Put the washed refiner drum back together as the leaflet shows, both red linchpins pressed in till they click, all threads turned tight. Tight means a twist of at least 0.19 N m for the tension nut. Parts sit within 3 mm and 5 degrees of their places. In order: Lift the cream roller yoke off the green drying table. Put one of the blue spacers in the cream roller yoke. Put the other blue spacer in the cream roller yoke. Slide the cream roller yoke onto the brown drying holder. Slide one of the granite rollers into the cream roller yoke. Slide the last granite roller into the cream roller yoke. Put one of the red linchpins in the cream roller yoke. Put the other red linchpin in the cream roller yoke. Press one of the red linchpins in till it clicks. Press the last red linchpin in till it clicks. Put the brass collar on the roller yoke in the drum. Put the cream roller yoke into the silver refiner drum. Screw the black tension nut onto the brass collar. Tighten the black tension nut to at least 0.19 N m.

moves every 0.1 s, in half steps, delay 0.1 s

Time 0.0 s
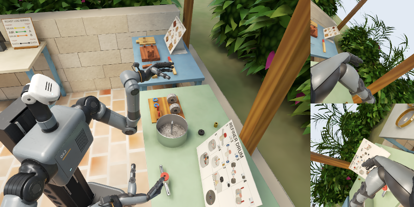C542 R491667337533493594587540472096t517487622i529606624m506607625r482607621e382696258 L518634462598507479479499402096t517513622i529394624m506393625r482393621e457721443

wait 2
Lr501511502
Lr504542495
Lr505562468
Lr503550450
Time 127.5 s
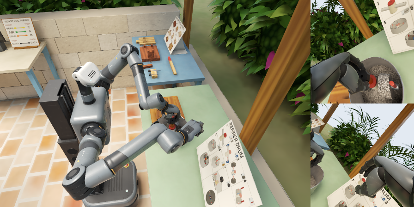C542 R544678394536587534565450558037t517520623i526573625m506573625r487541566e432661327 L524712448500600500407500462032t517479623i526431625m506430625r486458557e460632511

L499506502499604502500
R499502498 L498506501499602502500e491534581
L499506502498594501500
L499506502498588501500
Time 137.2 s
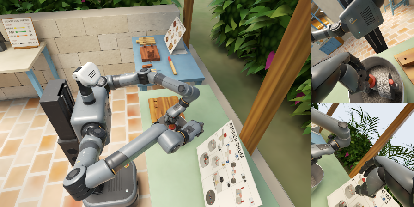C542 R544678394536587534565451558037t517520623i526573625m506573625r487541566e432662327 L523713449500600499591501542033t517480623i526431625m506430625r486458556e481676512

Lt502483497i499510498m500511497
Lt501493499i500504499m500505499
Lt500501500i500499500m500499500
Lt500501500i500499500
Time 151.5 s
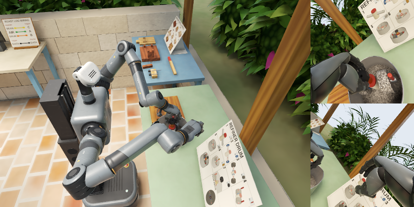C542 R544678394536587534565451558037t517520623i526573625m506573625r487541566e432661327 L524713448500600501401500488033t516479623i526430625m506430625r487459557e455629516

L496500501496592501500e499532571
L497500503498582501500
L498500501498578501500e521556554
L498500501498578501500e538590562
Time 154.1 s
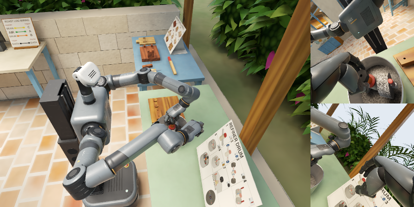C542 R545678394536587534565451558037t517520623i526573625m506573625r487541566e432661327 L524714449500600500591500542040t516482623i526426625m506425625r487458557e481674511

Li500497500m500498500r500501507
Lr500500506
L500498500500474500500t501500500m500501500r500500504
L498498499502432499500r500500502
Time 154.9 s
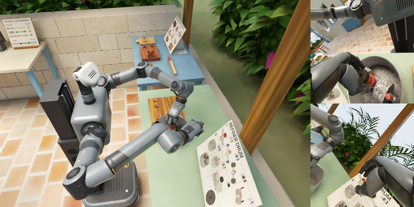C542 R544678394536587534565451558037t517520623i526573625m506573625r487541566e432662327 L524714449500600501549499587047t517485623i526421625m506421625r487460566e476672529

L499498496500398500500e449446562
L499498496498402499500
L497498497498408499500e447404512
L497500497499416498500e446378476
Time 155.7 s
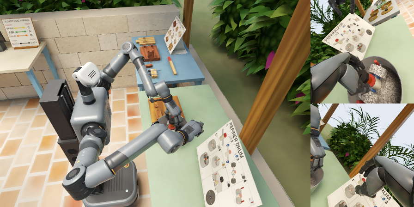C542 R544678393536587534565451558037t517520623i526573625m506573625r487541566e432662327 L524713448499600500423499564047t517485623i526421625m506421625r487460566e456639535

L502500499501410498500
L501500498502402499500e504466418
L503500497502398499500
L504498499502398499500e510484400
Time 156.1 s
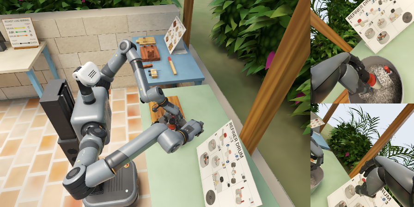C542 R544678394536587534565451558037t517520623i526573625m506573625r487541566e432661327 L524713448499600499400499501047t517485623i526421625m506421625r487460566e456631521

L502498499504398499500
L501500502504398499500
L498500501502398499500e518522408
L498500501502398501500e514526407
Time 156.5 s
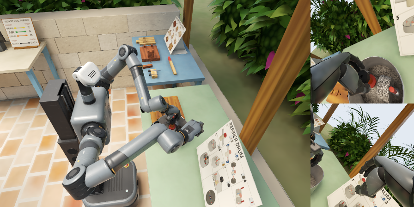C542 R544678394536587534565451558037t517520623i526573625m506573625r487541566e432661327 L525713448500600499429500430047t517485623i526421625m506421625r487460566e459631501

L498500501502398501500
L498500499502412501500e518542437
L498502499501450502500
hold
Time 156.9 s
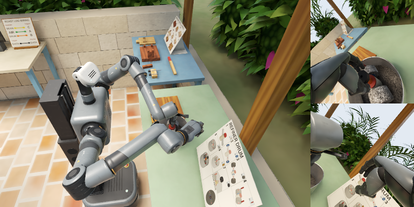C542 R544678394536587534565451558037t517520623i526573625m506573625r487541566e432661327 L524713448501600500495500400047t517485623i526421625m506421625r487460566e463638484

hold
hold
hold
Lt500499500i500501500m500501500
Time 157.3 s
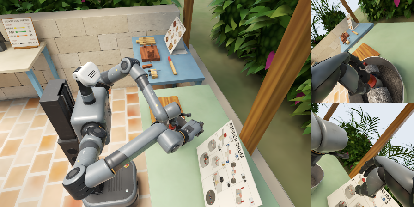C542 R544678394536587534565451558037t517520623i526573625m506573625r487541566e432662327 L524713448500600500502500400047t517485623i526421625m506421625r487460566e463639483

Lt500495500i500505500m500505500
hold
Lt500496500i499505500m500505500
Lt500501500i499506500m500505500
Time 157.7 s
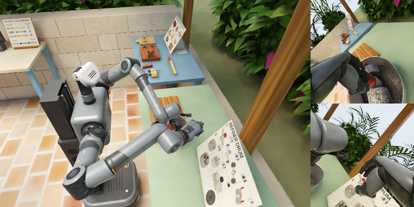C542 R544678394536587534565451558037t517520623i526573625m506573625r487541566e432662327 L524713448500600500502500400040t517482623i526425625m506425625r487460566e463639483

Li499506500m500505500
Li499506500m500505500
Lt500495500i500503499m500502499
Lt501487498i500505498m500504498r500500498
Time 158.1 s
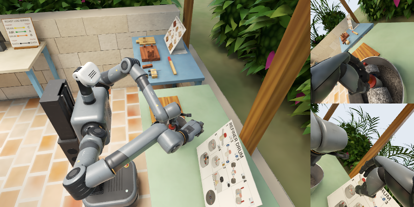C542 R544678394536587534565451558037t517520623i526573625m506573625r487541566e432662327 L524713448500600500502500400036t517483623i526431625m506430625r487460566e463639483

Lt501480496i499508497m500507497r500500497
Li499509498m500508497r500500497
L500500500500530500500t501481496i499511498m500510497r500500497
L500500500500574500500t501482496r500500497
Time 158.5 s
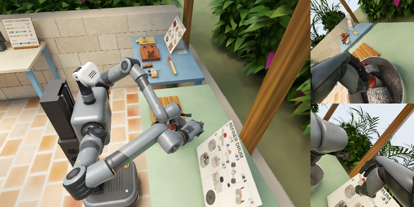C542 R544678394536587534565451558037t517520623i526573625m506573625r487541566e432662327 L524713448500600500502500400032t517479623i526431624m506430624r487460564e463639483

L499500498498596501500r500500497e475454559
L498500499498602501500t502481496r500500497
L498500499498604501500e477466581
L498500499498602501500r500499498
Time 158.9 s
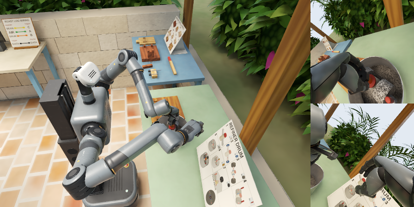C542 R544678394536587534565451558037t517520623i526573625m506573625r487541566e432661327 L525713448500600500441500420032t517479623i525432625m506431624r487460560e459631495

L496500499498602501500
L496500499498602501500e488506599
L496502501498602501500r500499499
L496502501498602501500e494528591
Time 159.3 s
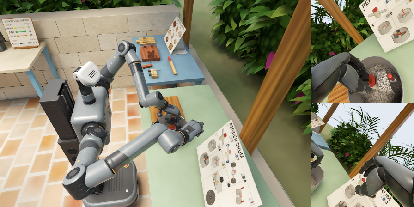C542 R545678394536587534565451558037t517520623i526573625m506573625r487541566e432661327 L524713448500600501401500485032t517479623i525431625m506430624r487459558e455629515

L496500501498596501500
L497500503498586501500
L497500503498580501500e517552555
L496500501498578501500e534584561
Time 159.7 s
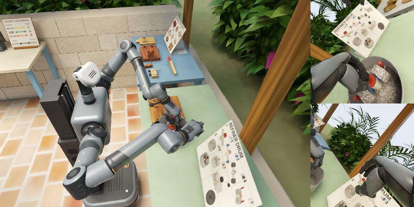C542 R545678394536587534565451558037t517520623i526573625m506573625r487541566e432661327 L524714448500600501416500554031t517479623i525431625m506430624r487458557e455635531

L499500502499578502500e547610556
L499500502499582502500e551624536
L499500504500590500500e552618508
L501500504500596500500
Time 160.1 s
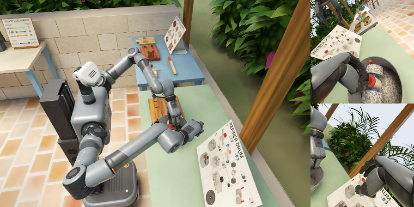C542 R544678394536587534565451558037t517520623i526573625m506573625r487541566e432661327 L523714448500600500463500593032t517479623i525432625m506430624r487458557e464657542

L502500506500598500500
R499500502 L502500506500602500500
L501500504500604500500e546530410
L501500504500602500500
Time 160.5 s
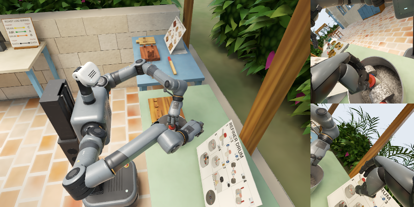C542 R544678394536587534565451558037t517520623i526573625m506573625r487541566e432661327 L523714448500600500536500593032t517479623i526431625m506430625r487458557e475674533

L503500503502602499500e528494391
L502500501502582499500
L501500502502542499500
hold
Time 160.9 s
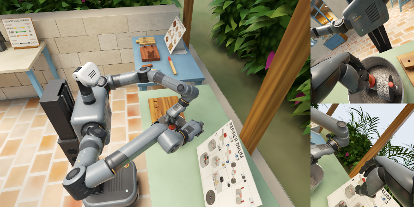C542 R544678394536587534565451558037t517520623i526573625m506573625r487541566e432662327 L523714449499600499589501545032t517479623i525431625m506430625r487458557e481675513

R501498502 L500500500
hold
Lt501490498i500506498m500506498
Lt500499500i500501500m500501500
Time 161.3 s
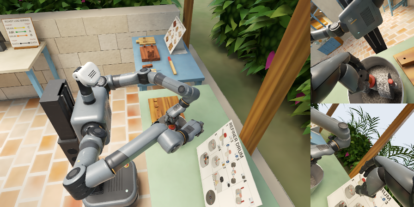C542 R544678394536587534565451558037t517520623i526573625m506573625r487541566e432662327 L523714449500600499591501541032t517479623i525431625m506430625r487458557e481675511

Lt500501500i500499500m500499500
L501500502t500501500i500498500m500498500
Lt500501500i500498500m500498500
Lt500502500i500498500m500498500
Lt500506500i501492500m500493500r500501503
Lt500504500m500494500r500501505
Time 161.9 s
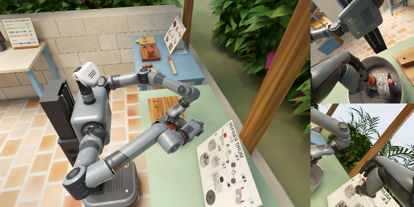C542 R545678394536587534565451558037t517520623i526573625m506573625r487541566e432662327 L523714449500600500591500541039t517482623i526428625m506426625r487458557e481675511

Li500495500r500501505
Lr500501505
L500500500500480500500r500501505
L499500498502440499500e488494561
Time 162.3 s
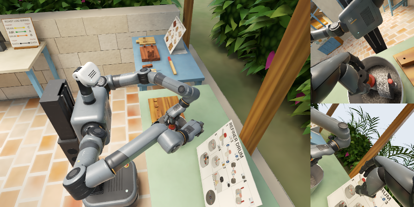C542 R544678394536587534565451558037t517520623i526573625m506573625r487541566e432662327 L523714449500600500590500543048t517485623i526421625m506421625r487460564e481675511

R499500502 L498498501502410499500
L497498503500400500500e466482603
L496498501498396501500
L498498499498398499500e451460584
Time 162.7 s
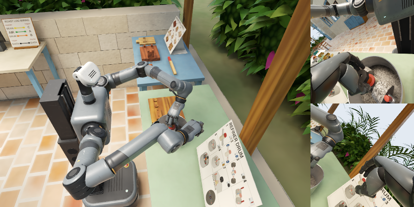C542 R544678394536587534565451558037t517520623i526573625m506573625r487541566e432661327 L523714449500600501544499590048t517486623i526421625m506421625r487460567e477672528

L499500496499398498500
L499498496500400500500
L499498496498406499500e448410516
L499500496498416499500e445380482
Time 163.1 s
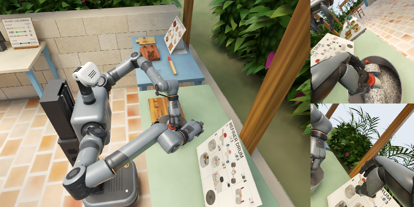C542 R544678394536587534565451558037t517520623i526573625m506573625r487541566e432662327 L523714448499600501469498595048t517486623i526421625m506421625r487460567e466662542

L498498499499422498500e449384460
L500498500500424500500
L500500500500422500500e475440455
L502500499501420498500
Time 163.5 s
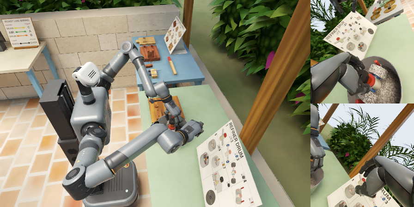C542 R544678394536587534565451558037t517520623i526573625m506573625r487541566e432661327 L523714448499600500420499560048t517486623i526421625m506421625r487460567e457640535

L502498499501412498500
L502500499502402499500e503468422
L501500498502398499500
L501498498502398499500e510480400
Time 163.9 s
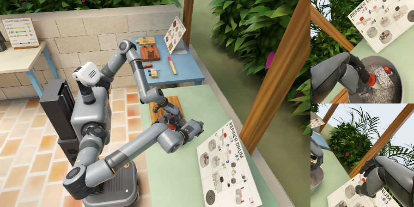C542 R544678394536587534565451558037t517520623i526573625m506573625r487541566e432662327 L524714448499600499400499495048t517486623i526421625m506421625r487460567e456631522

L502500499504398499500
L502500501504398499500
L501500502502398501500e516520406
L500500500502396501500e511526404
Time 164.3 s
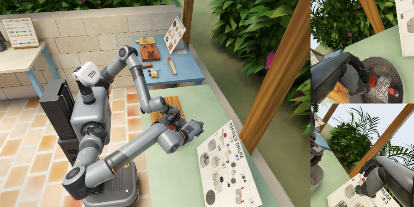C542 R544678394536587534565451558037t517520623i526573625m506573625r487541566e432661327 L525713448500600499433500426048t517486623i526421625m506421625r487460567e459630502

L498500499502398501500
L498500499502406501500e521542434
L498500501502440501500
hold
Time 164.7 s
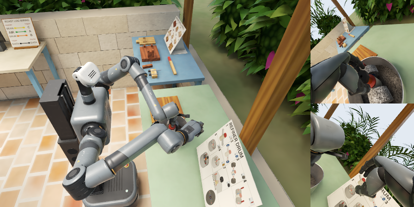C542 R544678394536587534565451558037t517520623i526573625m506573625r487541566e432661327 L525713448500600500498500400048t517486623i526421625m506421625r487460567e463637484

hold
hold
hold
hold
Lt500495500i499506500m500506500
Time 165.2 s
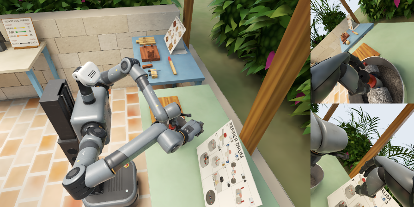C542 R544678394536587534565451558037t517520623i526573625m506573625r487541566e432661327 L524713448500600500502500400048t517486623i526421625m506421625r487460567e463639482

hold
Lt500495500i499506500m500506500
Lt500496500i499507500m500506500
Lt500501500i499507500m500506500
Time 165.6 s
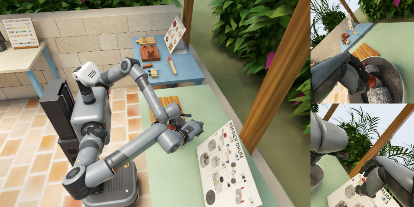C542 R544678394536587534565451558037t517520623i526573625m506573625r487541566e432661327 L524713448500600500502500400038t517482624i526427625m506427625r487460567e463639482

Lt500499500i500502499m500501499
Lt501487498i500507498m500506498r500500499
Lt502473493i499512496m500511495r500500497
L499500498t503465489i499517495m500516494
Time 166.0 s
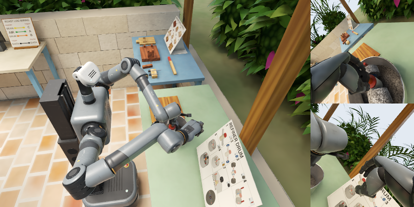C542 R544678394536587534565451558037t517520623i526573625m506573625r487541566e432661327 L524713449500600500502500400035t517481624i526430625m506429625r487460566e463639483

Lt503467489r500500497
L500500500498522501500t504467489i498519495m500517494r500500497
L500500500498562501500r500500497
L499500498498590501500r500500497e475456553
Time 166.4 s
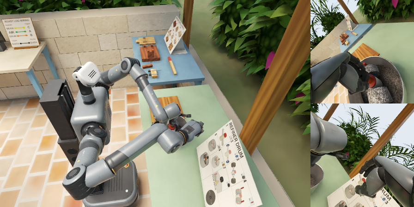C542 R544678394536587534565451558037t517520623i526573625m506573625r487541566e432661327 L524713448500600500495500400032t516479623i526430625m506430624r487460562e463638484

L499500498498596501500
L498500499498598501500m500516494r500499497
L498500499498598501500e480476584
L498500499498598501500
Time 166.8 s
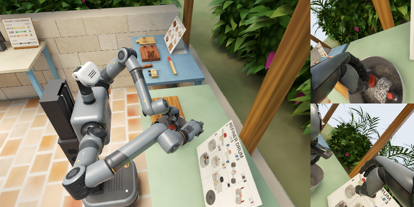C542 R544678394536587534565451558037t517520623i526573625m506573625r487541566e432661327 L524713448500600500431500428032t516479623i526431625m506430624r487460559e458630498

L496500499498598501500r500499499e486500593
L496500499498596501500
L496500499498598501500e494522591
L496500501497594503500
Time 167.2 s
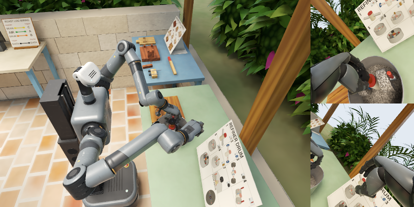C542 R545678394536587534565451558037t517520623i526573625m506573625r487541566e432662327 L524714448500600501400500494032t516479623i526430625m506430624r487458557e455629517

L496500501497588503500
L496500501498582501500
L496500501498578501500e520554550
L496500501498574501500e536586556
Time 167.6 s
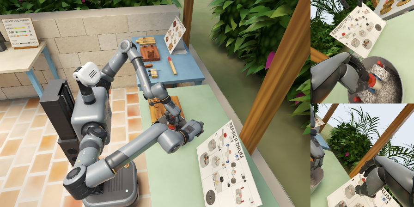C542 R545678394536587534565451558037t517520623i526573625m506573625r487541566e432661327 L524714448500600500419500559032t516479623i526430625m506430624r487458557e455636532

L496500501499576502500e547614551
L499500502501584502500e551618527
L499500504500590500500
L499500504500594500500
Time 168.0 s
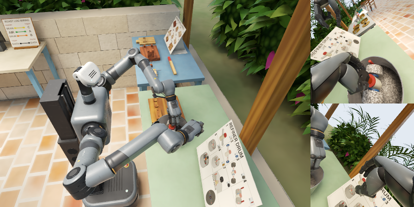C542 R545678394536587534565451558037t517520623i526573625m506573625r487541566e432661327 L524714448500600500467500594032t516479623i526431625m506430624r487458557e464658542

L499500504500590500500
L499500504500574500500
L499500504500560500500e526518453
R499498502 L499500504502554499500
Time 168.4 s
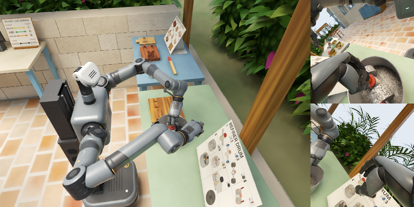C542 R545678393536587534565451558037t517520623i526573625m506573625r487541566e432661327 L523714448500600499531501595032t518478623i526430625m506430625r487458557e474671534

L499500504502554499500
L499500504502554499500
L501500504502544499500
L502500501502524499500
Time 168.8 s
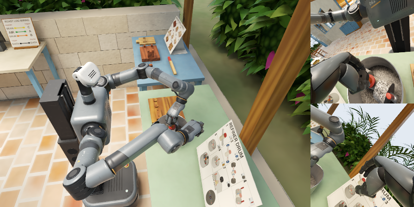C542 R544678394536587534565451558037t517520623i526573625m506573625r487541566e432662327 L523714449499600499566501575029t520477623i525432625m506430624r487458557e478674524

R499500498 L502500499
Lt497470490r500499499
hold
Lt497481495i499510497m500510497
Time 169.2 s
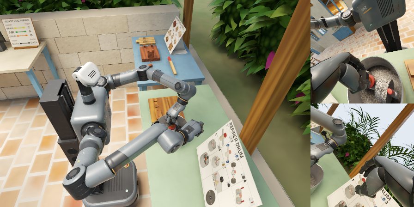C542 R544678394536587534565451558037t517520623i526573625m506573625r487541566e432661327 L523714449499600500574501568029t522477623i525432625m506430624r487458557e479675521

Lt500497500i500502500m500502500r500501501
Lt500501500i500499500m500499500
Lt500501500i500499500m500499500
Lt499501500i500498500m500498500
Lt500502500i500498500m500498500
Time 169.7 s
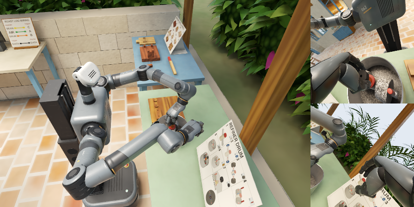C542 R544678394536587534565451558037t517520623i526573625m506573625r487541566e432661327 L523714449500600500574500568033t523479623i526430625m506428625r487458557e479675520

L500500500t498507499i501492499m500493499r500501503
Lt496508500i501489499m500491499r500501505
Lt496506500i501493500m500494500r500501505
Lt497502500m500498500r500501506
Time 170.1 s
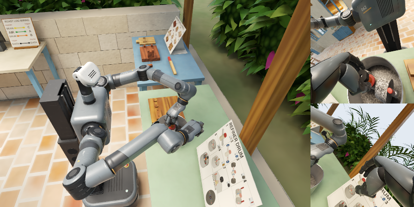C542 R544678394536587534565451558037t517520623i526573625m506573625r487541566e432661327 L523714449500600500574500567046t521485623i526422625m506422624r487459560e480675520

Lt498500500
Lr500500503
hold
hold
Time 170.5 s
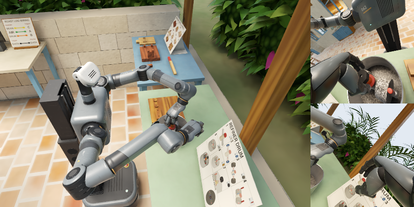C542 R544678394536587534565451558037t517520623i526573625m506573625r487541566e432661327 L523714449500600500574500567050t517486623i527420625m506420624r487460566e480675520

Lt500499500
Lt500494500i500503500m500502500
L500500500500486500500t500499500i500501499m500500501e492492517
L500500500500448500500t500495500i500503500m500502500
L498498501500416500500t500502500i500500499m500501500e467476582
L496498501500406500500i500499500
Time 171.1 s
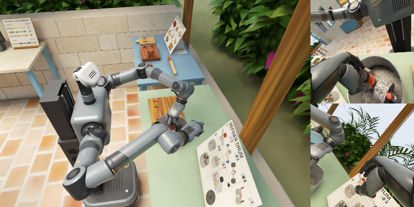C542 R545678393536587534565451558037t517520623i526573625m506573625r487541566e432662327 L524714448500600501553500585044t517483623i526422625m506421625r487460566e478673525

L496498501499404498500i500499500
L498498499499404498500e450450559
L497498497498420501500
L497498497498458501500
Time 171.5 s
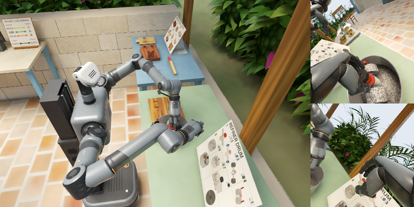C542 R544678394536587534565451558037t517520623i526573625m506573625r487541566e432662327 L523714449500600501485499599047t517485623i526421625m506421624r487460566e468665541

L499500498498488499500
hold
hold
Lt500495500i500504500m500504500
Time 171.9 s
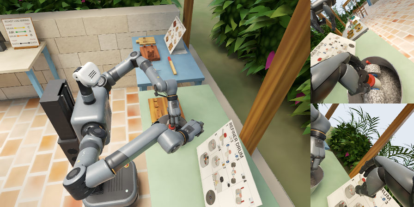C542 R545678394536587534565451558037t517520623i526573625m506573625r487541566e432662327 L523714448500600500473500596047t517485623i526421625m506421624r487460566e465661543

Li500505500m500505500
Lt500495500i500505500m500505500
Lt500496500i500505500m500505500
Lt500497500i500505500m500501500
